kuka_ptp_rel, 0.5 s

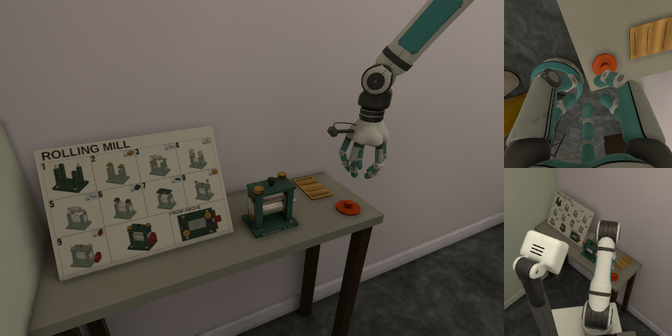R joints 17 47 100 -1 32 107, 580 -157 977, 1 -1 -100, -54 -84 0, 41, tips 0 -28 146, 27 -8 146, 16 23 146, -17 23 147, -27 -8 147. Torso joints 870. Base. Camera 684 638 1364, 23 -86 -46, -97 -26 0

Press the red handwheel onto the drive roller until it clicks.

PTP_REL {A1 1.30, A2 7.12, A3 -0.96, A4 -11.48, A5 -11.79, A6 -5.91}
